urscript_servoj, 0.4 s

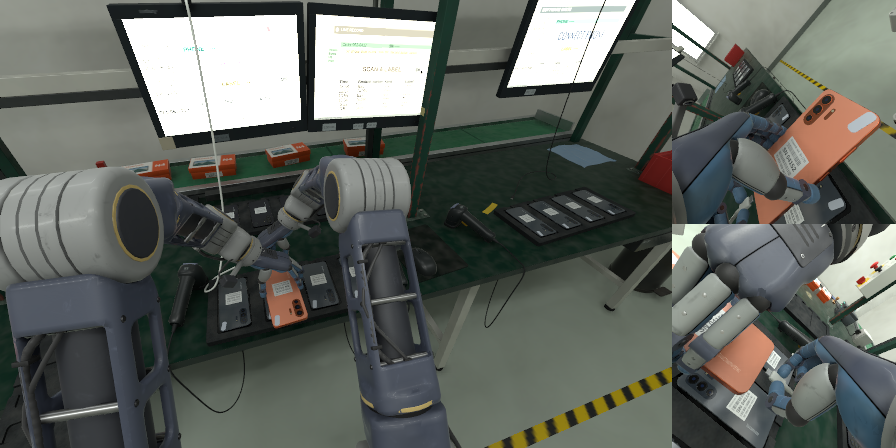R joints 9 43 11 83 36 66 -107, 721 -43 886, -11 5 -99, 1 100 5, 2, tips 14 27 91, 15 47 93, 5 38 53, -9 36 47. L joints -3 28 7 108 47 50 -110, 624 -47 896, -7 -2 -100, -3 100 -2, 71, tips 12 1 105, 18 -82 106, 3 -82 105, -11 -83 103. Torso joints 441. Camera 145 -26 1445, 75 -24 -61, -30 -95 0
servoj([0.1584, 0.7447, 0.1866, 1.4520, 0.6289, 1.1458, -1.8617]) # right
rq_move(247) # right
set_thumb([0.014, 0.027, 0.091]) # right
set_index([0.015, 0.047, 0.093]) # right
set_middle([0.005, 0.038, 0.053]) # right
set_ring([-0.009, 0.036, 0.047]) # right
servoj([-0.0611, 0.4824, 0.1294, 1.8814, 0.8199, 0.8804, -1.9148]) # left
rq_move(32) # left
set_thumb([0.012, 0.001, 0.105]) # left
set_index([0.018, -0.082, 0.106]) # left
set_middle([0.003, -0.082, 0.105]) # left
set_ring([-0.011, -0.083, 0.103]) # left
set_torso([0.441])

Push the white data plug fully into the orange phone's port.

servoj([0.1609, 0.7368, 0.1878, 1.4686, 0.6322, 1.1370, -1.8638]) # right
rq_move(255) # right
set_thumb([0.017, 0.045, 0.081]) # right
set_index([0.020, 0.030, 0.081]) # right
servoj([-0.0613, 0.4817, 0.1291, 1.8804, 0.8193, 0.8818, -1.9137]) # left
rq_move(79) # left
set_thumb([0.013, -0.025, 0.104]) # left
set_index([0.017, -0.069, 0.108]) # left
set_middle([0.004, -0.073, 0.105]) # left
set_ring([-0.010, -0.079, 0.103]) # left
